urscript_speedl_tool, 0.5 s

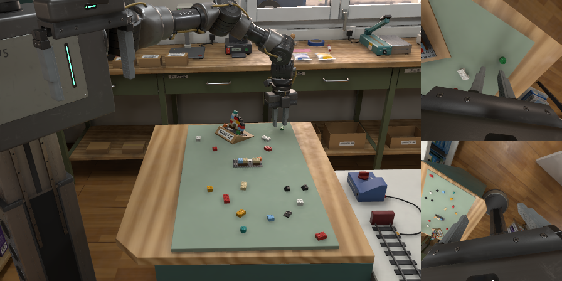R -178 182 556, 0 100 0, -70 0 -72, 110. L 237 629 1339, 0 100 -1, 97 1 24, 28. Base. Camera 1545, -2 46 89, 100 3 0

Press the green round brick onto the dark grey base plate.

speedl(in_tool([0.000, 0.000, 0.000, 0.00, 0.00, 0.00]), a=5) # right
rq_move(0) # right
speedl(in_tool([0.034, 0.029, 0.015, 0.00, -0.01, -0.05]), a=5) # left
rq_move(191) # left
set_base([0.000, 0.000, 0.000])
